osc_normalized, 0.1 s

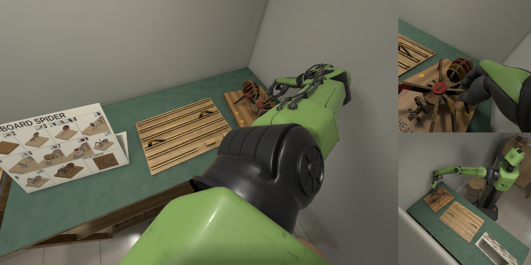R 151 -744 124, 14 21 -97, 92 -38 5, 1, tips 15 38 125, 24 55 125, 6 54 125, -10 43 55. Base. Head -52 58. Camera 92 -54 698, 33 -42 -85, -79 -62 0

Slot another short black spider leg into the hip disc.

[-0.001, -0.001, -0.013, 0.000, 0.000, 0.000, 1.00, 0.000, 0.000, 0.000, 0.000, 0.000, 0.000, 0.000, 0.000, 0.000, 0.000, 0.000, 0.000, 0.000, 0.000, 0.000, 0.000, 0.000]
